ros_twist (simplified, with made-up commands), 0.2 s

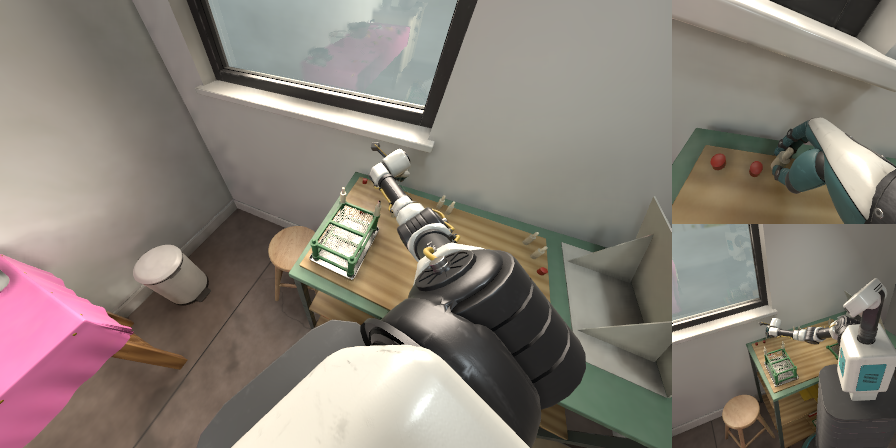R 472 -694 70, 30 3 -95, 11 -99 0, 12, tips 16 34 124, 24 61 125, 6 62 125, -10 42 57, -22 41 51. Base. Head -40 52. Camera 54 -55 705, 47 -40 -79, -64 -77 0

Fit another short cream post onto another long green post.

twist: {linear: {x: 0.005, y: 0.146, z: 0.112}, angular: {x: -0.01, y: -0.01, z: 0.21}}
gripper: {position: 0.000}
thumb: {thumb_x: -0.002, thumb_y: 0.012, thumb_z: -0.002}
index: {index_x: -0.003, index_y: -0.007, index_z: -0.005}
middle: {middle_x: -0.003, middle_y: -0.005, middle_z: 0.000}
ring: {ring_x: 0.000, ring_y: 0.000, ring_z: 0.000}
little: {little_x: 0.000, little_y: 0.000, little_z: 0.000}
cmd_vel: {linear: {x: 0.000, y: 0.000}, angular: {z: 0.00}}
head: {pan: 0.00, tilt: 0.00}
